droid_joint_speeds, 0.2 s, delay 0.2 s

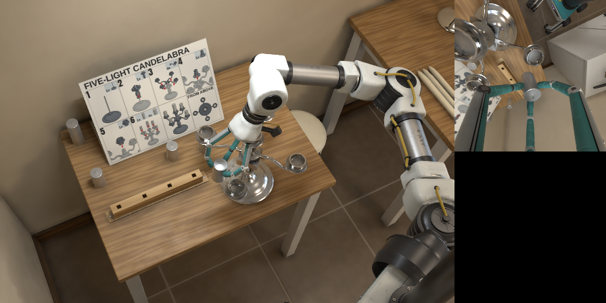R joints 87 48 -73 99 -84 82 126, 545 -75 297, 13 37 -92, -29 90 32, 34, tips 0 -21 199, 21 12 199, -21 12 199. Torso joints 362. Base. Camera 100 443 1552, 32 -39 -86, -73 -69 4

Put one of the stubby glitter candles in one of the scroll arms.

[-0.08, 0.07, 0.00, 0.11, -0.04, -0.07, -0.06, 0.89, 0.000, 0.000, 0.000, 0.000, 0.000, 0.000, 0.000, 0.000, 0.000, 0.000, 0.000, 0.000, 0.00]
